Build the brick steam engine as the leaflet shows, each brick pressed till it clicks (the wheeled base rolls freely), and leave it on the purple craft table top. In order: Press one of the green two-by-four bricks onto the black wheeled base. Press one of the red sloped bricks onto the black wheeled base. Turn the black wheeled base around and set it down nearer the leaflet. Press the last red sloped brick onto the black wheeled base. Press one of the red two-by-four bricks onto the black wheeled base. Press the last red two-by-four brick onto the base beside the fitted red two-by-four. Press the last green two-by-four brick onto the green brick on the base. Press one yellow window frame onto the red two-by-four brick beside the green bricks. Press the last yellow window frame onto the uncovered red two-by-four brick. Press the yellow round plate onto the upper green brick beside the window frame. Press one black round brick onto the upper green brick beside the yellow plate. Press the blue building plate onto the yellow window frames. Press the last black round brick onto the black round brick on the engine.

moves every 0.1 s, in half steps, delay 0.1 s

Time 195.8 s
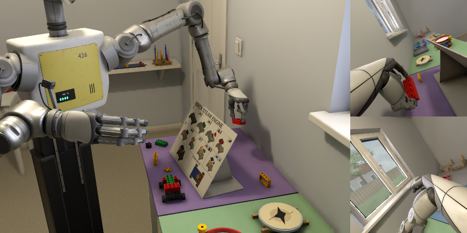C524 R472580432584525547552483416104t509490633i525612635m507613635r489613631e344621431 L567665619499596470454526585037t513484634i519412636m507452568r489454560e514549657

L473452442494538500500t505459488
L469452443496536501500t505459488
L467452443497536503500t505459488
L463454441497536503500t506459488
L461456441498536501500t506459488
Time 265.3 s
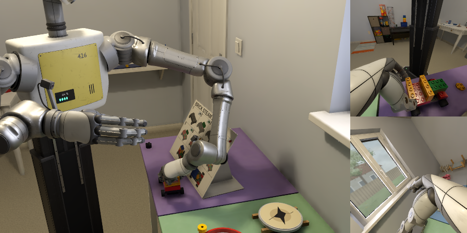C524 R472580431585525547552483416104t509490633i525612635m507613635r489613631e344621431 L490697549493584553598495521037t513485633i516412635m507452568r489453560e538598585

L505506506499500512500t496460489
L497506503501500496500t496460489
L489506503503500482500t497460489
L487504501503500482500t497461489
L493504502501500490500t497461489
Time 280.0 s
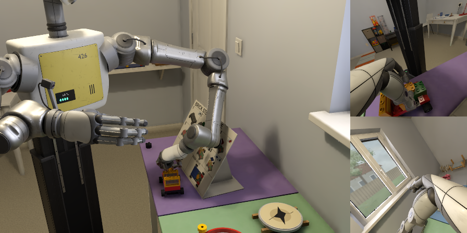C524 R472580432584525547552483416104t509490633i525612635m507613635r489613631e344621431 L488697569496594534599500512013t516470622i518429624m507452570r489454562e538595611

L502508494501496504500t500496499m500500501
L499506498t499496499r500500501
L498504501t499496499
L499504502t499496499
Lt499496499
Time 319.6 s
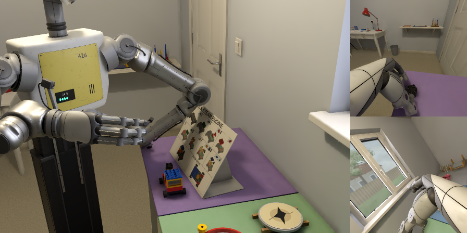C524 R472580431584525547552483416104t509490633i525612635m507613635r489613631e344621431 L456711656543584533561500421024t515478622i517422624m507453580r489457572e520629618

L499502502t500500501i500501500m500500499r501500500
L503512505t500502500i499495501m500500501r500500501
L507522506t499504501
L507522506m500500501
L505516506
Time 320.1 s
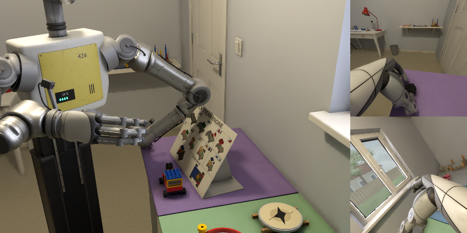C524 R472580431584525547552483416104t509490633i525612635m507613635r489613631e344621431 L457714657543584533561500421022t515476622i517423623m507453580r489457571e520630618

L503508505
Le502500492
hold
hold
Lt500498500i500501501
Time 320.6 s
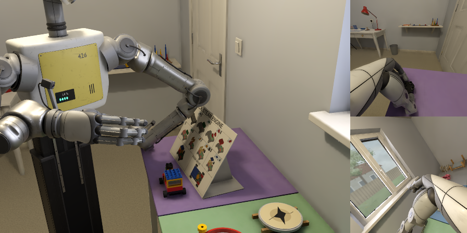C524 R472580431584525547552483416104t509490633i525612635m507613635r489613631e344621431 L458716658543584533561500421022t515476622i517423623m507453580r489457571e520630617

Lt501495500i501504501
Lt501495500i501505500
Lt501495500i501505500
Lt500499500i500501500
Lt501492498i501508497m500500498r500500499
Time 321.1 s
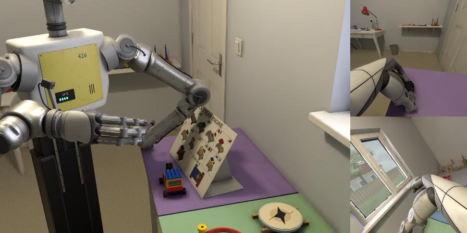C524 R472580431584525547552483416104t509490633i525612635m507613635r489613631e344621431 L458716658543584533561500421016t516471623i518426624m507453580r489457571e520630617

Lt501484495i502516493m500500496r500500497
Lt502479492i504521490
Lt502480493m500500497r500500497
Lt502479493m500500497r500500497
Lt502479493i502520491m500500497r500500497
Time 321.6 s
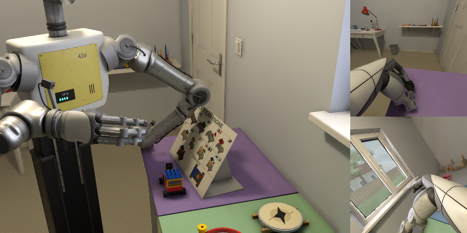C524 R472580431584525547552483416104t509490633i525612635m507613635r489613631e344621431 L458716658543584533561500421013t516470622i520429623m507453576r489457568e520630617

Lt502479493m500500497r500499497
Lt502479493m500500497r500499497
L500496500t502479493m500500497r500499497
L504478499t502479493m500500497r500499497
L514456496t502479493m500499497
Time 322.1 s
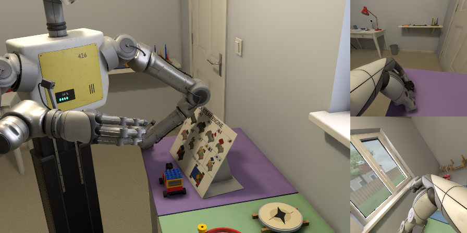C524 R472580431584525547552483416104t509490633i525612635m507613635r489613631e344621431 L458715658543584533561500421013t516470622i518429623m507453571r489455563e520630617

L526438482497498503500t502479493r500499498e533436528
L535430466494500505500t502479493r500498499e540420528
L538444440492502506500t502479493m500499499e542426500
L540464420491504508500t502479493e536444469
L541476408494506507500t502479493
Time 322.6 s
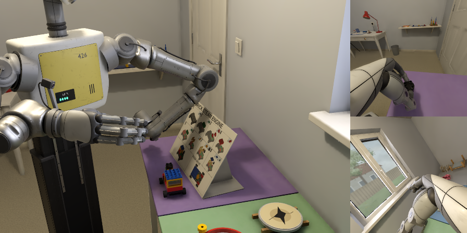C524 R472580432585525547552483416104t509490633i525612635m507613635r489613631e344621431 L466701648539587529561499421014t516470622i518429623m507451568r489453560e528615621

L542480404497510503500t502479493
L540482405498512501500t502479493
L540484405498514499500t502479493e519482433
L540484405499516498500t502479493e515486425
L540484405499516496500t502479493e513486425
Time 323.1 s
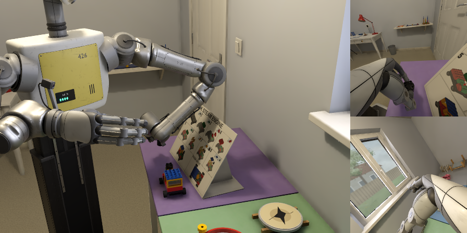C524 R472580432585525547552483416104t509490633i525612635m507613635r489613631e344621431 L477696622539589523553498415014t516470622i518429623m507451567r489453560e535606607

L539482407501518496500t502479493i503520492e509486424
L535482408502520494500t502479493
L528478408502520492500t502479493
L522474409502520492500t502478493
L512468408502520492500t502478493e492490406
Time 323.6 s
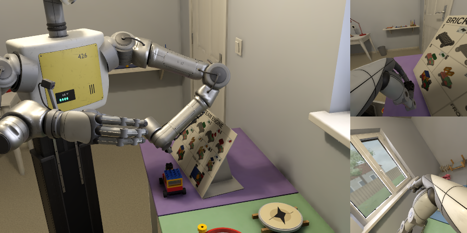C524 R472580431585525547552483416104t509490633i525612635m507613635r489613631e344621431 L487689594547587516536498407014t516470622i518428623m507451567r489453560e537603583

L500468413502520492500t502478493e483490393
L493488423502518492500t502479493i504520491e478502404
L493512438502514492500t502479492
L496530462t502479492
L499534481t502479493
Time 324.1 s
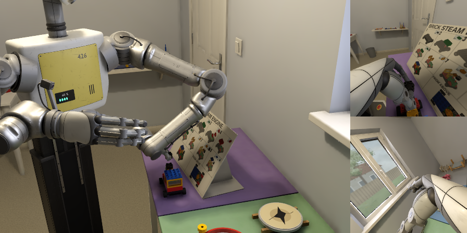C524 R472581431585525547552483416104t509490633i525612635m507613635r489613631e344621431 L487688576553584512523499403014t516470622i519428623m507451567r489453560e532604564

L500522494t502479493
Lt502479493
L499500502t502479493
Lt502479493
Lt502479493
L501502502500502500500t502479493
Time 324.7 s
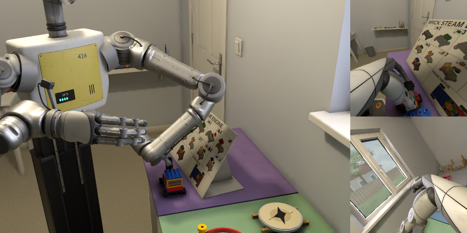C524 R472580431585525547552483416104t509490633i525612635m507613635r489613631e344621431 L487692574554584511523498403014t516470622i519428623m507451567r489453560e530607562

L501504502t502479493
L499504502499502502500t502479493
L499504502t502479493
L499504502t502479493
L499504502t502479493
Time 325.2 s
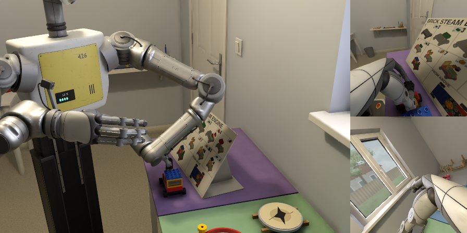C524 R472580431585525547552483416104t509490633i525612635m507613635r489613631e344621431 L487693574553584510522498402014t516470622i519428623m507451567r489453560e530607562

L498504501t502479493
L499504502t502479493
L499504502t502479493
Lt502479493
Lt502479493
Lt502479493
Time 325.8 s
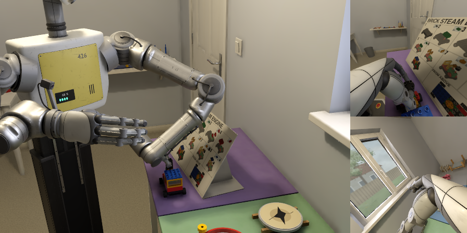C524 R472580431585525547552483416104t509490633i525612635m507613635r489613631e344621431 L487693574553584511522498402014t516470622i519428623m507451567r489453560e530608562

Lt503476491i503523489
L501508502t503473490i503525488
L502512501498502501500t503473489i503526487
L504514501t503473490
L504516501497500503500t504473490
L503516503t504473491
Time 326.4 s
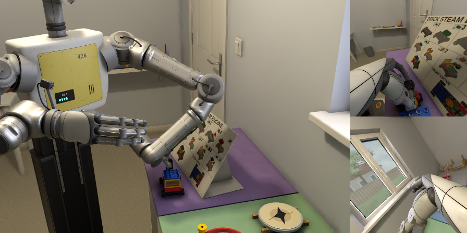C524 R471580431585525547552483416104t509490633i525612635m507613635r489613631e344621431 L487695574552585509521497402013t517469621i522428623m507451567r489453560e530608562

Lt503474491
L505514504t503473491
Lt503473491
Lt503473491
Lt503473491
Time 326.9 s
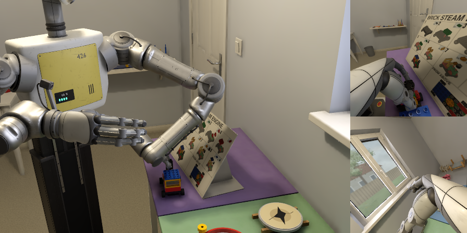C524 R471580431585525547552483416104t509490633i525612635m507613635r489613631e344621431 L487695574552585509522497402014t517469620i522429623m507451567r489453560e530607563

L503514503t502480494i500521490
L503510503t500493499i499507498
L501504502t500501500i500500501
L499500502i501499501
L498498501i501499500
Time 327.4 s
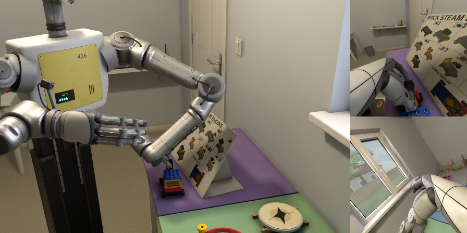C524 R472581431585525547552483416104t509490633i525612635m507613635r489613631e344621431 L487695574552585509521497402016t516471620i522428623m507451567r489453560e530607563

L497496503t500500501
L497492503t500502500i500498499
L493476502t499507500i499493500m500501504r500502503
L490456499t499508501i496492501m500502507r500503507
L484432497t499505501i496495501m500502508r500503507
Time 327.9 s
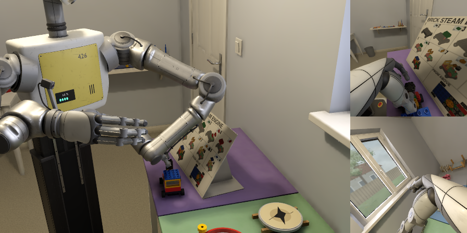C524 R472580431585525547552483416104t509490633i525612635m507613635r489613631e344621431 L486691574551585509522497402023t515476621i521422623m507452570r489454562e531607563

L480414498i497499500m500500507r500501506
L475404499i498501500m500500505r500500504
L475402499m500500503e503454474
L478410498m500500502r500500502e502454471
L482420497e497448466
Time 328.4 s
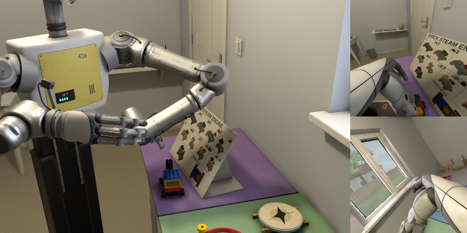C524 R472580431585525547552483416104t509490633i525612635m507613635r489613631e344621431 L481668573551585508521497402027t515479622i517420624m507453579r489456570e532597558

L485438500e493446460
L489456501e494456469
L494478500
L498492501
hold
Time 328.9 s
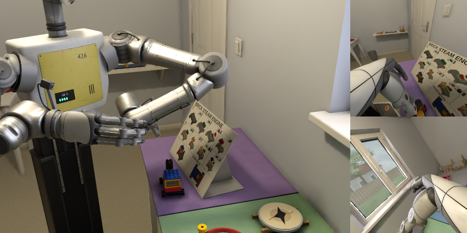C524 R472580431585525547552483416104t509490633i525612635m507613635r489613631e344621431 L478655572551585509521497402027t515479622i517420624m507453580r489456571e532586551

hold
hold
hold
hold
hold
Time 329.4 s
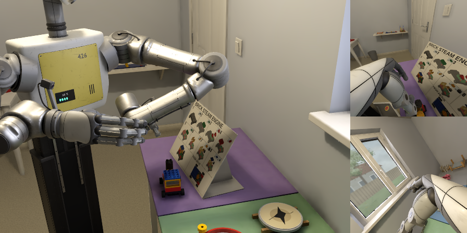C524 R472580431585525547552483416104t509490633i525612635m507613635r489613631e344621431 L478655572551585509522497402027t515479622i517420624m507453580r489456571e532586551

hold
hold
hold
hold
hold
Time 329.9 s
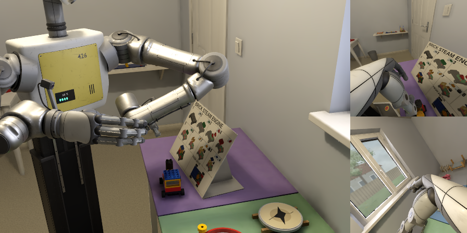C524 R472580431585525547552483416104t509490633i525612635m507613635r489613631e344621431 L478656572551585509522497402027t515479622i517420624m507453580r489456571e532586551

done
